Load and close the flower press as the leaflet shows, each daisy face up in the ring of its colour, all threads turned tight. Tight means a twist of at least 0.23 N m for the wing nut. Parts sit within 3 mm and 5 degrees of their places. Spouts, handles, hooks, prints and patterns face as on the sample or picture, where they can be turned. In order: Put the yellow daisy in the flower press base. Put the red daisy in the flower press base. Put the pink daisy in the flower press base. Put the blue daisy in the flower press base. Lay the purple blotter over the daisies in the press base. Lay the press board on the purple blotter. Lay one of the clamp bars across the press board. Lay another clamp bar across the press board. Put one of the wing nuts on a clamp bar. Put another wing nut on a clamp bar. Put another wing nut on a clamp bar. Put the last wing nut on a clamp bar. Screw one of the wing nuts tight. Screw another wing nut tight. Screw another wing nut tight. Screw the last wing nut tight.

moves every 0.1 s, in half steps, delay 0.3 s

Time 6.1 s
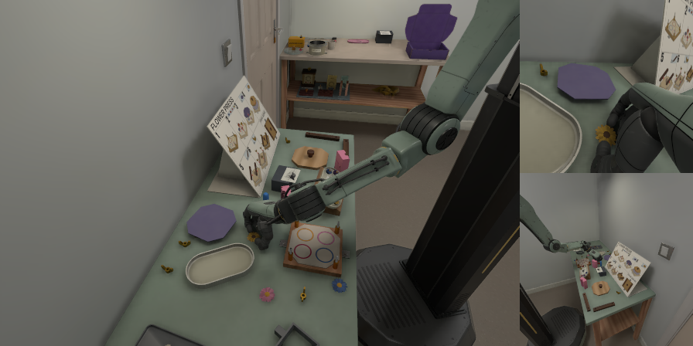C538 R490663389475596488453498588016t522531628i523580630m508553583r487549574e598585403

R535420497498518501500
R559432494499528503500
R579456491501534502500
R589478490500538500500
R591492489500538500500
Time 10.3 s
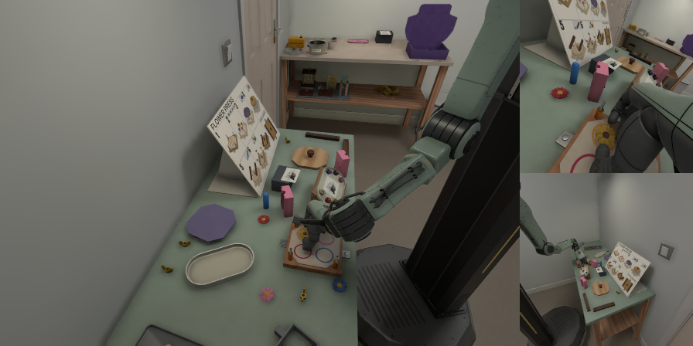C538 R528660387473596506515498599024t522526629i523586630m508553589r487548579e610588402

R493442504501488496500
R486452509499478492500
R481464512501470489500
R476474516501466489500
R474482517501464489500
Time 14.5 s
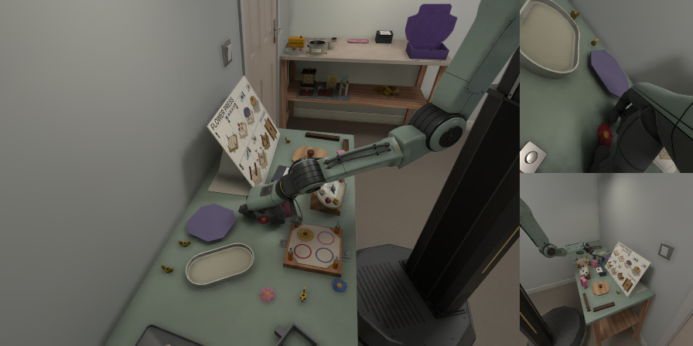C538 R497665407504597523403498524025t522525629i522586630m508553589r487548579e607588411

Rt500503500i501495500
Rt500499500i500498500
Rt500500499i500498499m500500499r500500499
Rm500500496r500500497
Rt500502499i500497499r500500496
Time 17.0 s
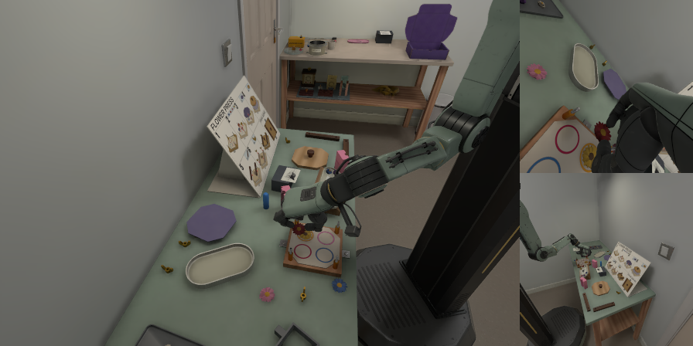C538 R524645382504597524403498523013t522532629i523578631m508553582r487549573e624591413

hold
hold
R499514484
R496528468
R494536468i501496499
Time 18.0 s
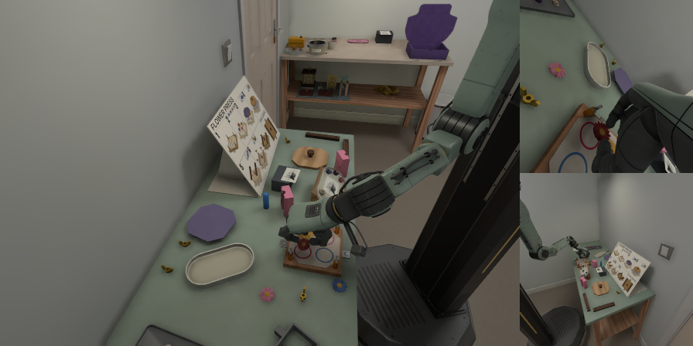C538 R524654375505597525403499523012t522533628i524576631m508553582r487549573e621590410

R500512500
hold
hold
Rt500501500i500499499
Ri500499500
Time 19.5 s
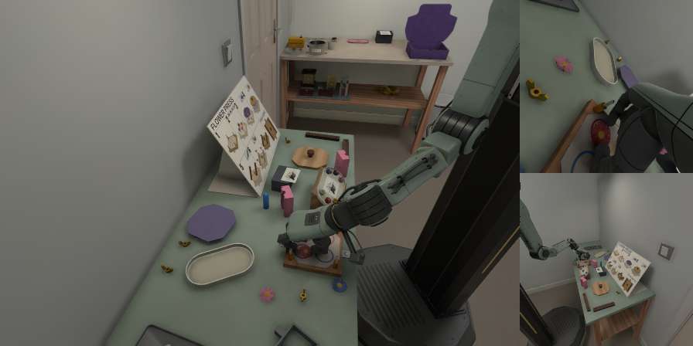C538 R524659375504597524403499523026t522524629i523584631m508553584r487549575e620590410

Rt500500499m500500501
Rt500501500m500500501
Rt501502500
Rt501503500
R500498500
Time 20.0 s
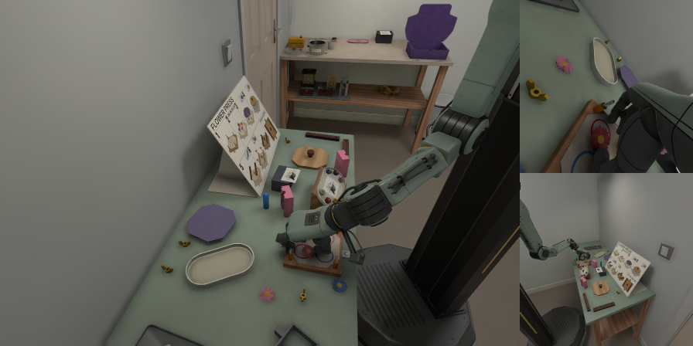C538 R524659375504597524403499523031t522520628i523587631m508553589r487548579e620590410

R500496500t501502500
R500496500t500501501
R500496500t500501501
hold
hold
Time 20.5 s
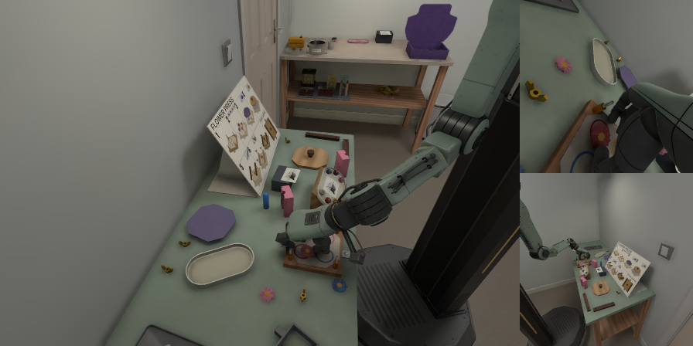C538 R524658375504597524403499523027t523523628i523587631m508553589r487548579e620590410

Rt499500500
hold
Rt498498503i499502500
R498500501t497494509i498505503
R495498504t499493509
R495498504t499494507i499503502
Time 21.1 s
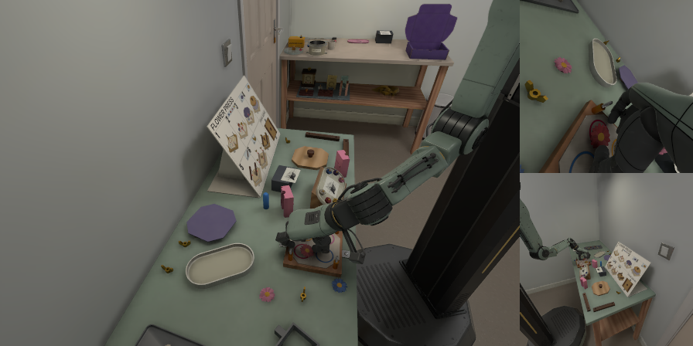C538 R524658375504597524403499523027t522524629i523587631m508553589r487548579e620590410

R495504504t500496503
R495506504
R496506506t498498500
R496506506t497500500
R496506506t498501499
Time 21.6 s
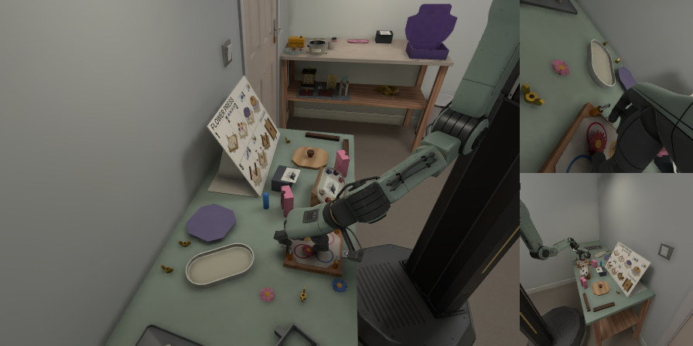C538 R523657375505597524403499523036t520517638i521592634m508553589r487548579e619590409

R494506506t498502499
R494504506t500503499
R493502504t501503499
R493502504
Rt502502500
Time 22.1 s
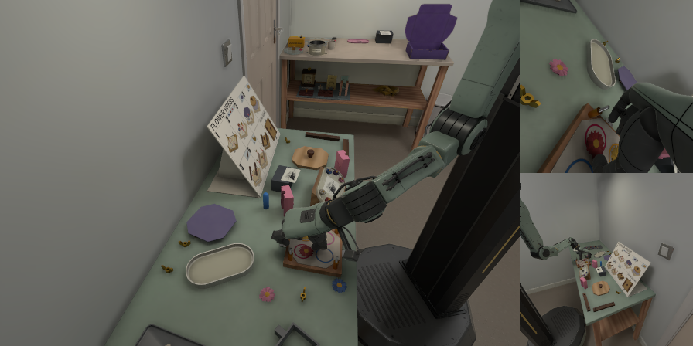C538 R521657376505597524403499523037t517516637i521592634m508553589r487548579e619590409

Rt502502500
Rt503502500
hold
hold
hold
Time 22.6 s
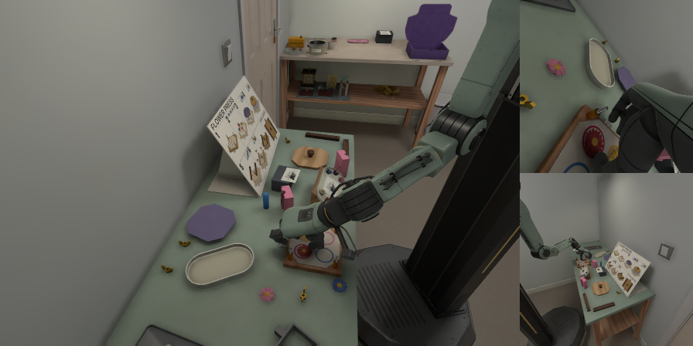C538 R521657377505597524403499523035t518518636i521592634m508553589r487548579e619590409

Rt502500500
R500500500
R502498499
R504498501
R504496501t500500499
Rt499501498
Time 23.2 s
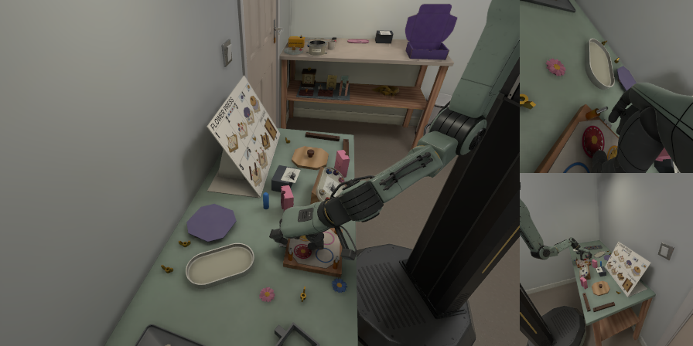C538 R521657377505597524403499523034t521519636i521592634m508553589r487548579e619590409

Rt500501497
Rt500501497
hold
hold
R502492499494500502500t501503497i501497497
R502486499487500504500t500502500i500497499m500500499r500500499
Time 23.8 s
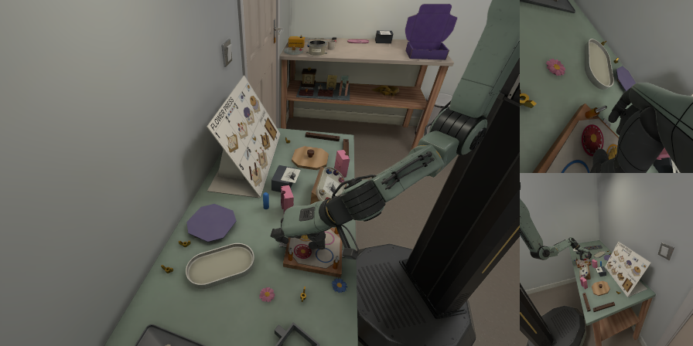C538 R521657377504597524403499523033t521520632i521592634m508553589r487548579e619590410

R506490498478500505500t500501498i500499498m500500501r499500500
R508498493471500507500t500500501m500500501
R508504491467500509500t500501500i500499499m500500498r500500498
R506504492467502509500t500499500i500501500m500500499r500500501
R506506494467502509500t500502499i500498499m500500498r500500499
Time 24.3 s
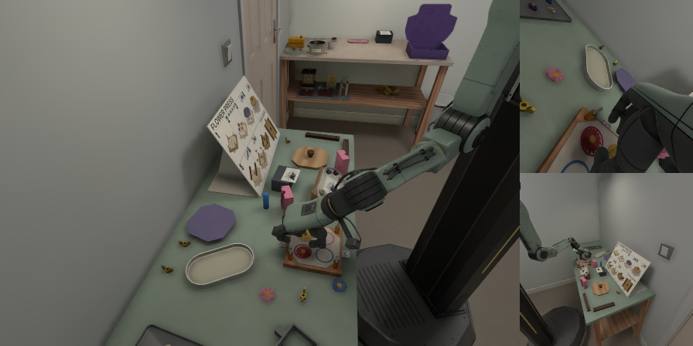C538 R522655375500600509403498523030t521522630i522590631m508553590r486548579e625591414

R506510494469500508500m500500497r500500498
R507510496473500507500t500500498i500500499m500500501r500500501
R504510499479500507500
R502514499487500504500m500500503
R501516497t501500500
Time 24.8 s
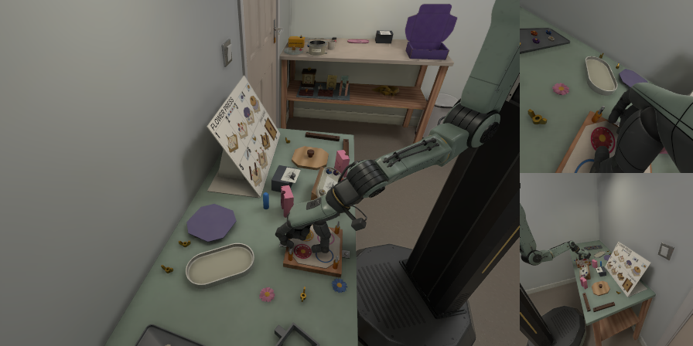C538 R523657372493598480403498524027t521524630i522588630m508553587r486548578e634591419

R500512500498500501500
R500504500
hold
hold
Rt500502500i500498500
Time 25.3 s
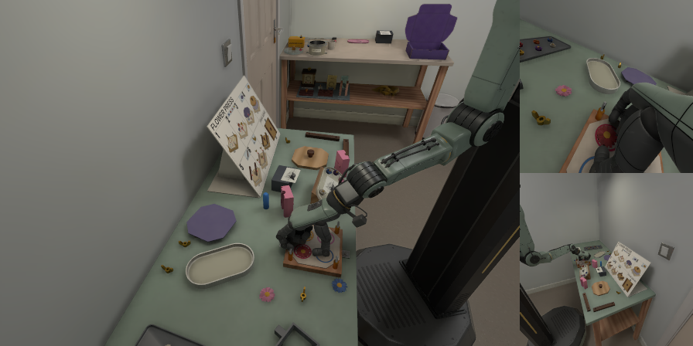C538 R524660372491596474403498524029t522523629i522590630m508553589r486548580e636591420

Rt500505500i501495500
hold
Rt500505500i501495500
Ri500495500
hold
Rt499502500i500496500
Rt500499500i500500501
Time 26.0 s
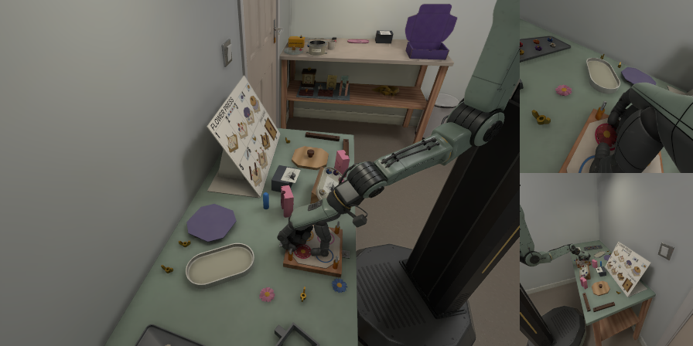C538 R524660372492596474403498524020t523529629i523584630m508553589r486548580e636591420

Rt500500499i500498499m500500499r500500498
Rm500500496r500500496
Rt500502499i500497499
Rt500502500m500500496r500500497
Rm500500497r500501497
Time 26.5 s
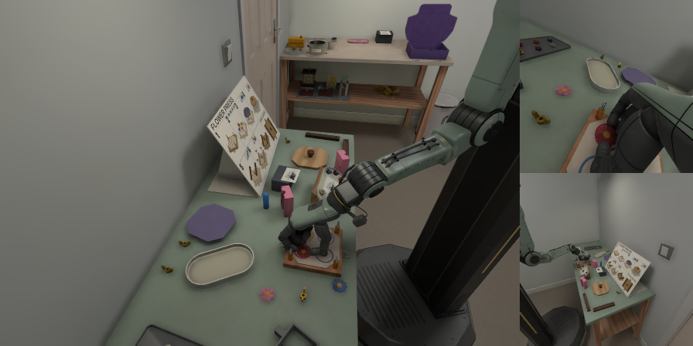C538 R524660372492596474403498524018t522529628i523581630m508553589r486548579e636591420

Rm500500497
hold
hold
R498498501
R499496503
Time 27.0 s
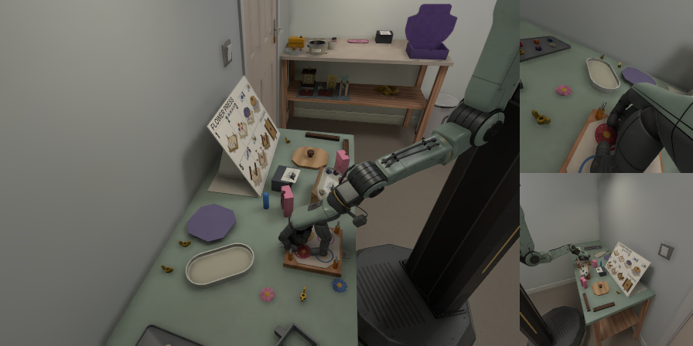C538 R524660372491596474403498524017t523530629i523580630m508553583r486549574e636591420

hold
R499500504
hold
R499502503
hold
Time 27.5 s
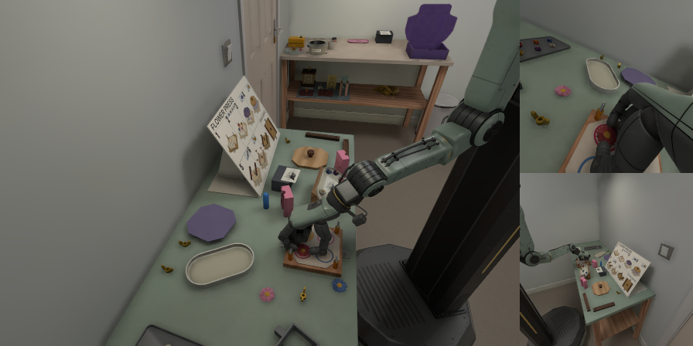C538 R524659372492596474403498524017t523530629i523580630m508553583r486549574e636591420

R500502500
Rt499502500i500497500
hold
Rt500501500i500498500
Rt500500499i500500499
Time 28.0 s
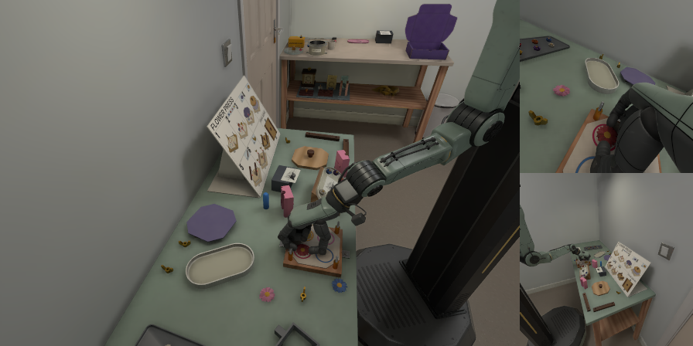C538 R523660373491596474403498524016t523530629i523579630m508553583r486549574e636591420

Rt500499499i500501499
hold
Rt500498500i500502500
Rt500496500i499505500m500500503r500499502
Rt500496500i499506500m500500505r500499504
Rm500500505r500499505
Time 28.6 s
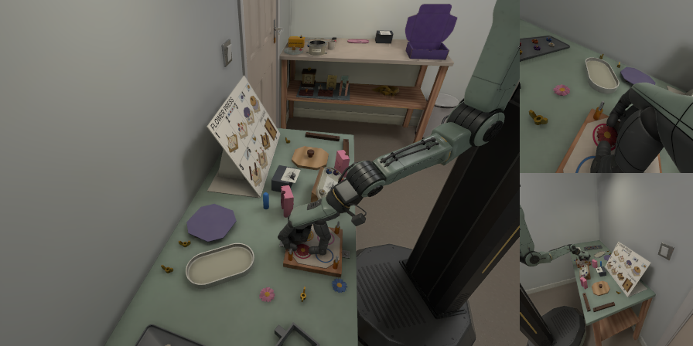C538 R523660373492596474403498524017t522530628i523580630m508553583r486549574e636591420

Rm500500504
Rr500500502
hold
Rm500500501
hold
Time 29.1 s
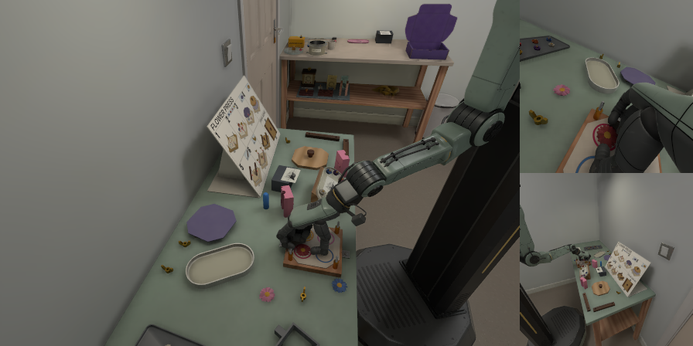C538 R523660373491596474403498524024t522526628i522586630m508552589r486548579e636591420

hold
R499474498
R497448497
R482444485502490499500
R465454471504478499500
R451468459506468498500
R445484453506464498500
R444494451506462500500
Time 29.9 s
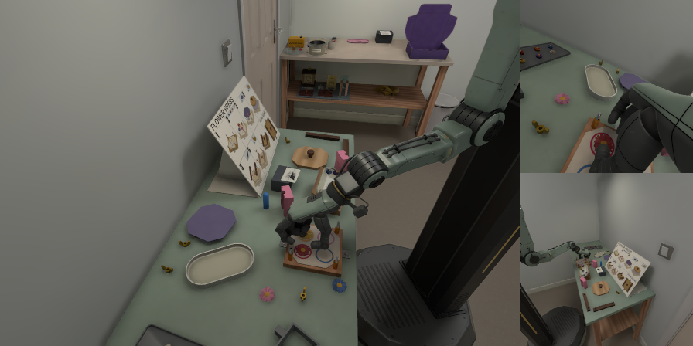C538 R521650370493596474402498519024t522526628i522586630m508552590r486548579e632591418

R447498452504462501500
R447502452504462501500
R445506453505462503500
R450512457505468503500
R462518466503478501500
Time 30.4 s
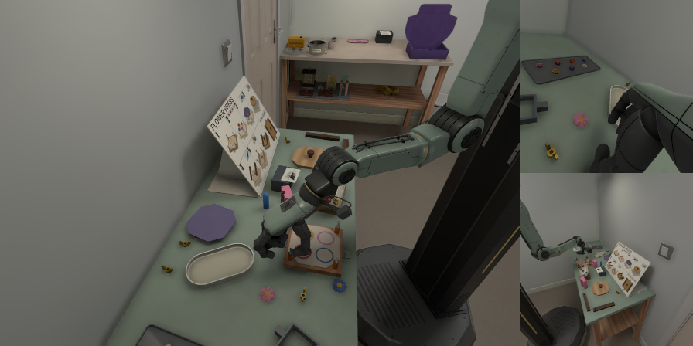C538 R507647358502598479401498484024t522526628i522586630m508552590r486548579e612589410

R479514481501488502500
hold
hold
hold
R503526491t500498500i500502500
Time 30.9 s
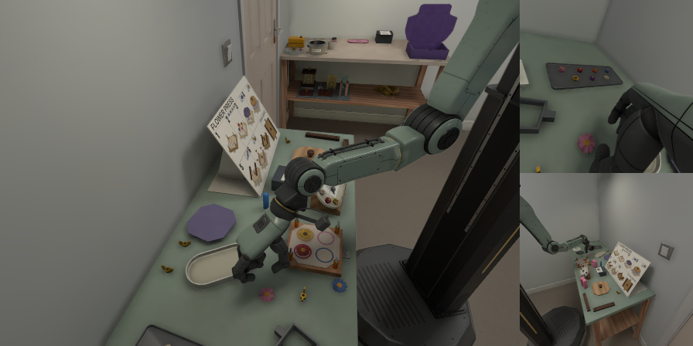C538 R497650349505598483407498462024t522526628i522586630m508552590r486548579e600586406

R506552481499500498500t500497500i500503500
R508560480
R505550484
R505538490
R503526497
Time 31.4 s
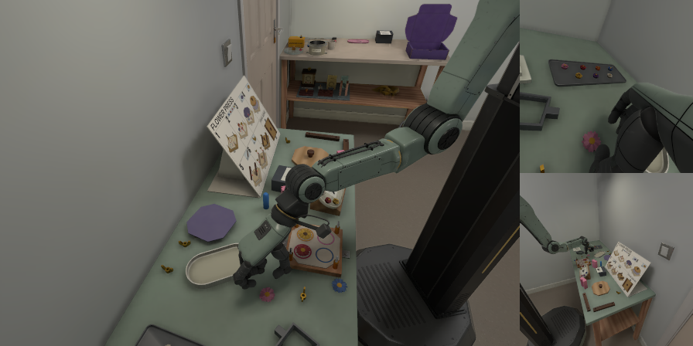C538 R498657347505598483407499463027t522524628i522588630m508552590r486548579e599585404

R502514499
R500504500
hold
Rt499500501
Rt500501501i500499500
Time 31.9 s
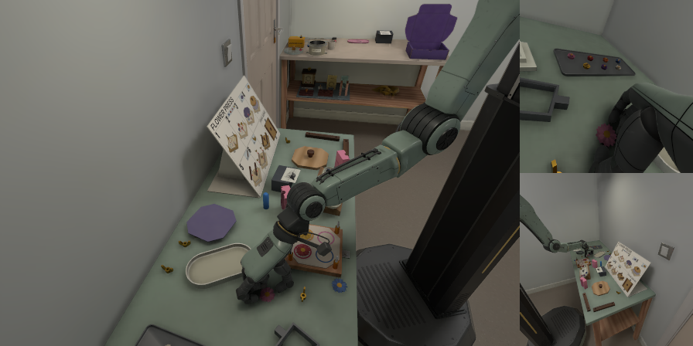C538 R499665345505598483407498463028t522523628i522589630m508552590r486548579e597585403

Rt500505500i500495500
hold
Rt500505500i500495500
Ri501496500
Rt500503501i501496501
Rt500503500i501496500
Rt500503500i500495500
Rt500500499i500499499m500500499
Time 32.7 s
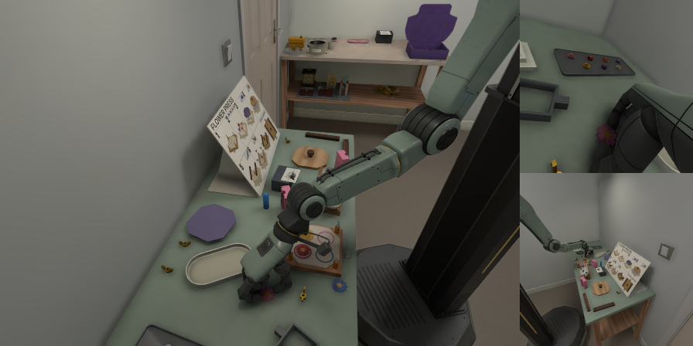C538 R499665345505598483407499463020t522528628i523582630m508552590r486548579e598585403

Rt500501499i500498499m500500497r500500498
Rm500499496r500500497
Rt500502500i500497500m500500496r500500496
Rm500500496
Rr500501497
hold
R500498500
